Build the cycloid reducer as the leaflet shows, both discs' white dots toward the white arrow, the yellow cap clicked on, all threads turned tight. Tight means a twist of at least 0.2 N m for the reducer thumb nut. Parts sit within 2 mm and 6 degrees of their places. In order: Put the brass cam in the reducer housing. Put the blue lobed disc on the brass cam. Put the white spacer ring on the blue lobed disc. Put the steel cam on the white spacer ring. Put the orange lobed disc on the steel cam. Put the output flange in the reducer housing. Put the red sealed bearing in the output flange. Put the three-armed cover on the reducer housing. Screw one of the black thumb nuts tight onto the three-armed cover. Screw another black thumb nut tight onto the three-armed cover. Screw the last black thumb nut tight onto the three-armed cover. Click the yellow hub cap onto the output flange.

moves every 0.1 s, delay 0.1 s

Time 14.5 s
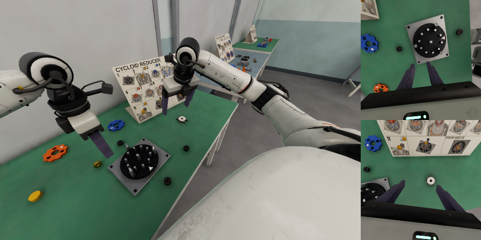C542 R493588366483595526585500553108e571556336 L435591309500600497570497428040e399538246

L484505494494532508500e505485503
L484506495495532509504e504485502
L484506497496531510500e502489500
L484507497497531510500
L485508498499532510500
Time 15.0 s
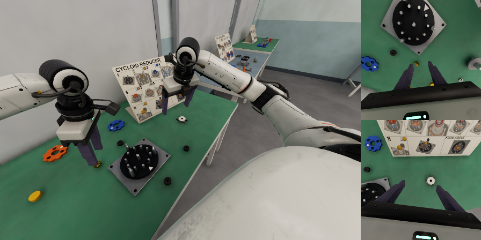C542 R493588366483595526585500553108e571556336 L426594307480598493517496401050e401530247

L486508499500532511500
L487509500501531511500
L489510501502531510500
L491511502503531510500
L493512502504530509500
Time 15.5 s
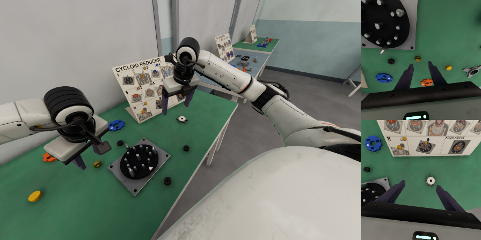C542 R493588366483595526585500553108e571556336 L419600307461591513458495409050e397529243

L496512502503522506500
L498511501502512503500
L499508501
L500504500500501500500
L500501500
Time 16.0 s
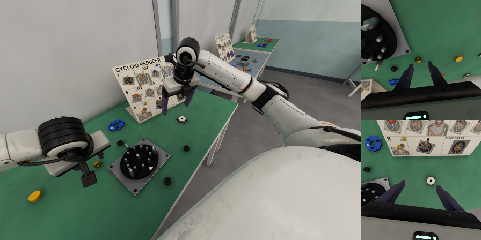C542 R493588366483595526585500553108e571556336 L417605307460587528435494425050e392530237

L500501500
hold
hold
hold
L501505501501500499500
L502511503501501498500
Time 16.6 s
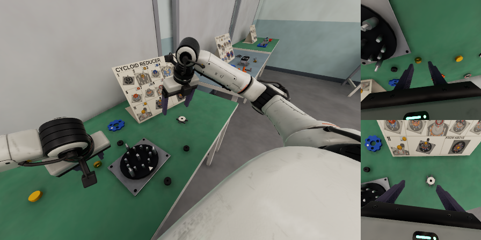C542 R493588366483595526585500553108e571556336 L417605307460587528435494425050e392531237

L502515503500502498500
L502516503500502498500
L502515501501502498500
L501513500
L500510500
